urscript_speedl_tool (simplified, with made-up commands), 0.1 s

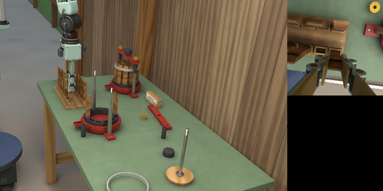R -325 707 1643, 0 100 0, 45 0 -89, 27. Base. Camera 832, 4 40 91, 100 -9 0

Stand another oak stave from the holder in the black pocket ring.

speedl(in_tool([0.001, 0.001, -0.182, 0.00, 0.00, 0.00]), a=5)
rq_move(255)
set_base([0.000, 0.000, 0.00])
